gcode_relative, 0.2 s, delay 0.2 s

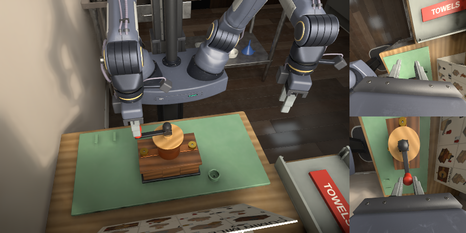R 513 -183 221, 1 0 -100, 100 0 1, 25. L 511 244 243, 0 0 -100, 94 -34 0, 36. Base. Camera 977 -151 758, -67 11 -74, 17 99 0

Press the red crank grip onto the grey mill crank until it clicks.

T1 G91 G1 X-0.3 Y0.1 Z3.6 A0.0 B0.0 C0.0 S0.0
T2 G91 G1 X-0.4 Y0.1 Z0.2
